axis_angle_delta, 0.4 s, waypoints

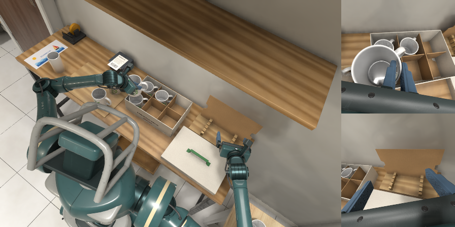R 456 -376 298, 85 22 -47, 25 -97 0, 110. L 530 148 229, 60 -30 -74, -44 -90 0, 10. Base. Camera -58 -225 1149, 49 14 -86, 45 -89 11

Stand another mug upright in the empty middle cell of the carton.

right position: 0.0 0.0 0.0; rotation: 0.36 -0.73 0.58 0.1
left position: -1.2 -12.5 -0.7; rotation: 0.01 0.02 1.00 12.4; gripper: 0.0
base: 0.0 0.0 0.0
